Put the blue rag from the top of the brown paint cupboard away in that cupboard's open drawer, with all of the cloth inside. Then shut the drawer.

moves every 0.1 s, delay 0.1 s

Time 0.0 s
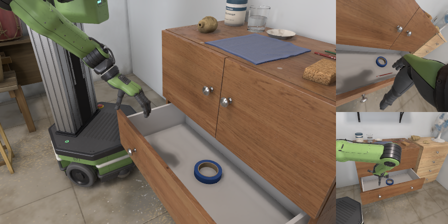C532 R467618441500600500597500476096t515488623i521606624m504606625r487607622e404516414

hold
R500497500
R500491500e500491500
R500482500e500483500
R500475500e499478500
R500471500e499476500
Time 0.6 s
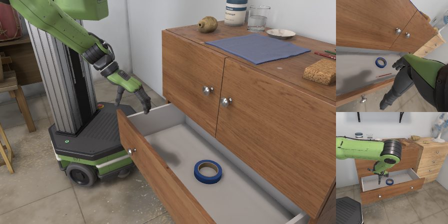C532 R467612441500600500597500476096t515488623i521606624m504606625r487607622e404510414

R499471500e499476500
R499472499e500477500
R499475499e500477500
R499480499e500478500
R498488499e500486500
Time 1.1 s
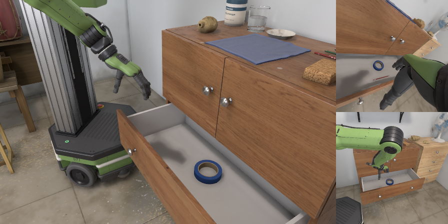C532 R467599441500600500597499475096t515488623i521606624m504606625r487607622e404497414

hold
hold
hold
hold
R502495500498501497500t500501501i500499501m500498500r500498500
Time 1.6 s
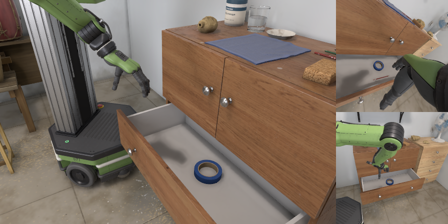C532 R467598441500600500597500476096t515488623i521606624m504606625r487607622e404496414

R504489500497503493500t500510501i500490501m500490500r500490500
R506483500495504488500t500512501i500487501m500488500r500488500
R509479500493506485500t500514501i500487500m500488500r500489500
R514477502491507484500t500508500i500494500r500494500
R519476504491507485500t500511501i500495501r500493500
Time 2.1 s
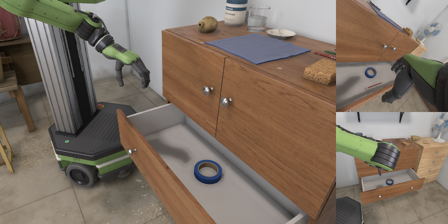C532 R471589440520597489592478469072t515504625i521590625m504592625r488592622e380518419

R525476505492507487500t500502500i500497500m500497500r500497500
R530476506492507489500t500507500i500495500r500496500
R536475507493507491500t501521497i500488499m500493499
R542472507495507494500t500502500i500498500m500498500
R547470507497505497500t500492500i500504500m500499500
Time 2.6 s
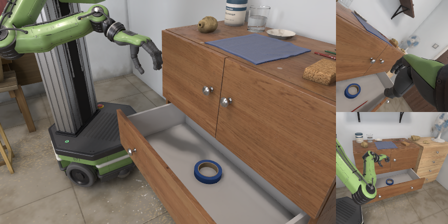C532 R488576442534590474582458461047t516520624i521580625m504586625r488587622e382565445

R550469506499503499500
R551470506500501501500
R551470505501499503500
R551471505503498505500
R551472505504497506500
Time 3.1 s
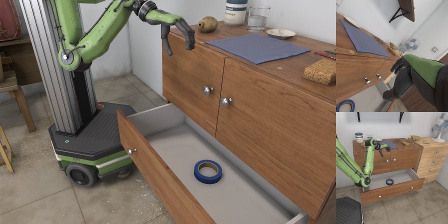C532 R513562445530592475583462460063t515508624i521586626m504586625r488587622e426577465

R552473506505496506500
R553476507505495507500
R555480508506494508500
R556484509506494508500
R556490510506494508500
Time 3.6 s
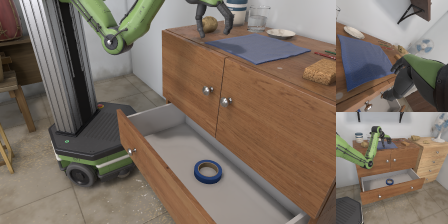C532 R541551450518597487591478465064t515508624i521586626m504586625r488587622e460561473

R555496511506494508500
R552500512506494508500
R548503513505495507500
R542505512504496506500
R536506511503497505500
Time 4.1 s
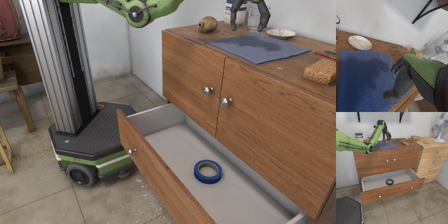C532 R566550457504600498596496473064t515508624i521586626m504586625r488587622e478538477

R527505509502498503500
R517504507501499502500
R508503503
R503502501500500500500
hold
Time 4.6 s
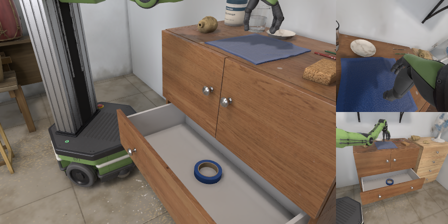C532 R574552460500600500597500476064t515508624i521586626m504586625r488587622e483528479

R500500500
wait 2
R500511501
R500521502500500500500
R499526503
R500523502t500504500i500496500m500496500r500496500
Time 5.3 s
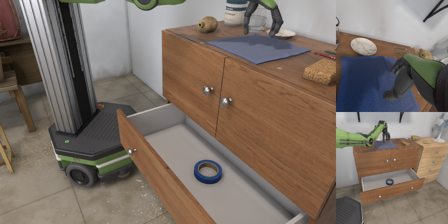C532 R574559460500600500597500476064t515508624i521586626m504586625r488587622e481531479

R500518502t500505500m500495500r500495500
R500513501t500505500i500495500m500495500r500495500
R500507500t500504500i500495500m500495500r500495500
Rt500504500i500495500m500495500r500495500
Rt500504500i500495500m500495500r500495500
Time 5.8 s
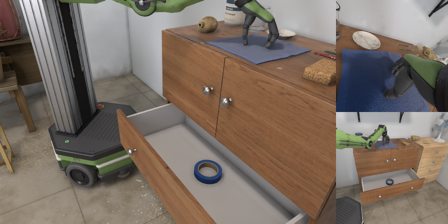C532 R574564461500600500597500476052t515513624i521580626m504580625r488580622e481534480

Rt500504500i500495500m500495500r500495500
Rt500504500i500495500m500495500r500495500
Rt500504500i500494500m500495500r500495500
R500502500t500505500i500494500m500495500r500495500
R500504500t500505500i500494500m500495500r500495500
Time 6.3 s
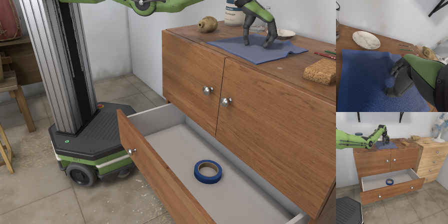C532 R574564461500600500597500476040t515517625i521572626m504572625r488572622e481534480

Rt500505500i500494500m500495500r500495500
Rt500505500i500494500m500495500r500495500
Rt500506500i500494500m500495501r500495500
Rt500506499i500493499m500495500r500495500
Rt500507500i500493500m500495500r500495500
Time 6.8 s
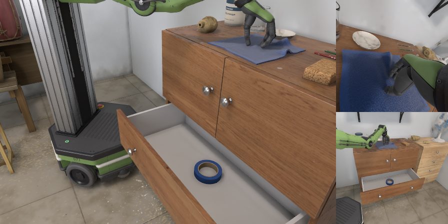C532 R574564461500600500597500476025t515523625i521563626m504564626r488563622e481534480

Rt500506500i500494500m500495500r500495500
Rt500505500i500494500m500495500r500495500
Rt500507500i500493500m500495500r500495500
Rt500507500i500493500m500495500r500494500
Rt500507500i500492499m500495500r500494500
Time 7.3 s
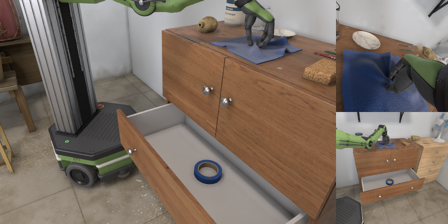C532 R574564461500600500597500476011t515530625i521555627m504557625r488556622e481534480

Rt500508499i500493498m500495500r500494500
Rt500509499m500495500r500494500
Rt500504499m500495500
Rt500506498m500499499
Rt502522493i498488495m500495497
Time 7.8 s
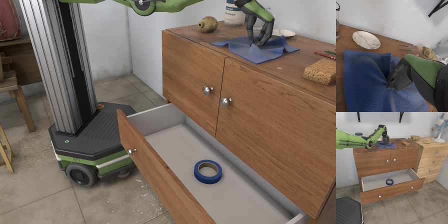C532 R574564461500600500597500476002t515533626i522550626m504550626r488547622e481534480

Rt504536485i497480491m501491495
Rt506543478i497475487m501489494
hold
hold
R500493500
R499480500
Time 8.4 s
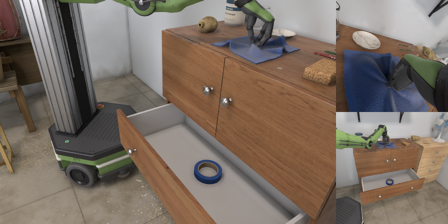C532 R574564461500600500597500476000t515536625i521550626m504550625r488547622e481534480

R496467497499500499500
R490460493498500499500
R484459489497500499500
R481463487497501500500
R481471487497501500500
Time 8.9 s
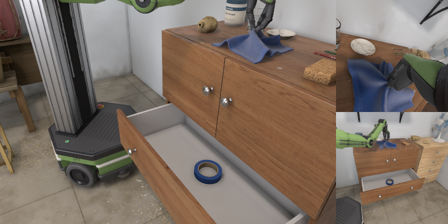C532 R569547457501600497597498476000t515536625i521550626m504550625r488547622e481531477

R483478489497501500500
R489488494
hold
hold
hold
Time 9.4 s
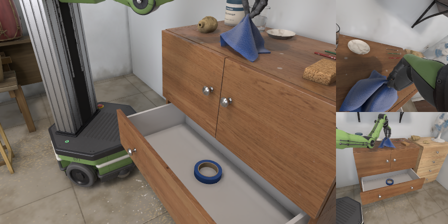C532 R563539454501600494597497475000t515536625i521550626m504550625r488547622e480532475

R500500499
hold
R500500500
hold
R499499500
R490493494498500500500
R479487488497501500500
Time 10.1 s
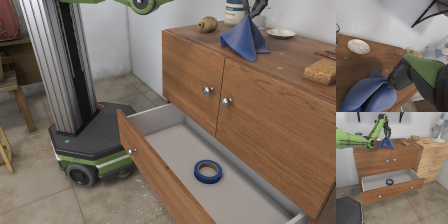C532 R562539453501600494597497475000t515536625i521550626m504550625r488547622e480533475

R467485481495502499500
R458488477493502500500
R452495475492503501500
R450502476491503502500
R450512479491503502500
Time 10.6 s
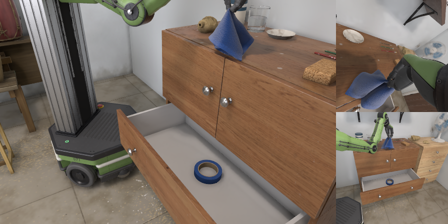C532 R538535440501598480595493471000t515536625i521550626m504550625r488547622e471543466

R451519482491503503500
R455529487493503505500
R459536492495502506500
R466543500497501507500
R471546506499500508500
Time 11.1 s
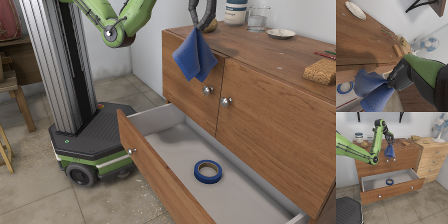C532 R519549436493595470595497469000t515536625i521550626m504550625r488547622e454560461

R477549512502499509500
R481550515504498510500
R484551517505497510500
R486551517506497511500
R488551517506498511500
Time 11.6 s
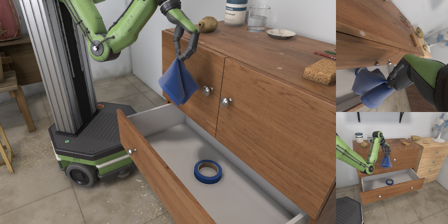C532 R508575443478594476595515472000t515536625i521550626m504550625r488547622e441572467

R490552517506498510500
R491553516506497510500
R492553514506497510500
R494554512506497510500
R494555511505497510500
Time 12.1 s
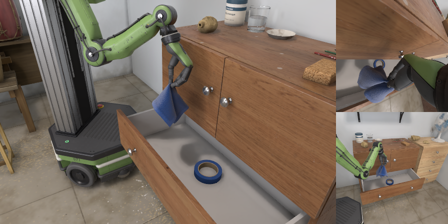C532 R503602451462591484591535479000t515536625i521550626m504550625r488547622e435578475

R495555509505497510500
R495555508505497509500
R495555507505498508500
R494555508504498508500
R493554509504498507500
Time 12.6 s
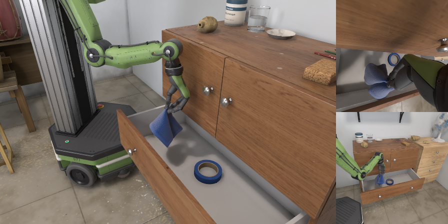C532 R500631455447585490585551487000t515536625i521550625m504549625r488547622e434580480

R492553513504498506500
R492552517505498505500
R492551520504499503500
R494548519503501500500
R496544516502503497500
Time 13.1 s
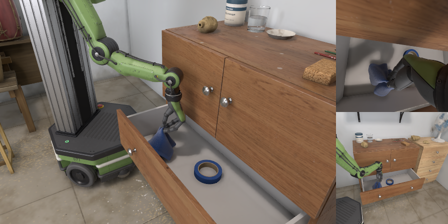C532 R495658464441581496581558493000t515536625i521550625m504549625r488547622e438579484

R499538510500506494500
R499535506500507493500
R500527503499507493500
R500518502499506494500t505540479i497476488r500501500
R500510501t503527488i498488495m500499498r499508501
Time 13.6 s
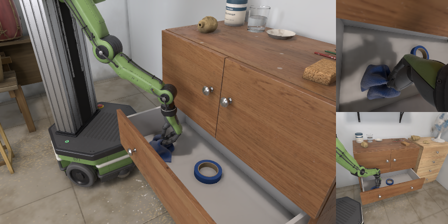C532 R495674467450586501585550484000t515536625i521550625m504549625r488547622e441578484

R500505500500501498500t501499498i500510500m500516501r499522501
Rt500479500i500527500m500528501r499532501
Rt501475500i501529498m500523500r500521500
R499500500m500516500r501509498
Rt500493500i500507500m500506500r501504498
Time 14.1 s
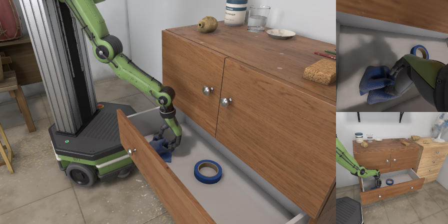C532 R495675467451587502586548483048t515515624i521579625m504577625r487577623e441578484

Rr501503499
Rt500501500
R500494500500499502500
R500485500501496505500
R500472497501491508500
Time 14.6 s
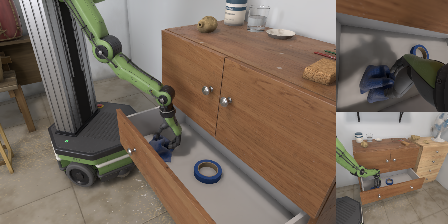C532 R495672467449586501585551485050t515514624i521580625m504579625r488580622e441578484

R498460493501488510500
R494454485500487510500t500492500i500508500m500508500r500509500
R490453477498488508500t500483500i500516500m500517500r500517500
R486455471496490505500t500478499i500521500m500523500r500521500
R482458467493491501500t500482498i500515499m500518499
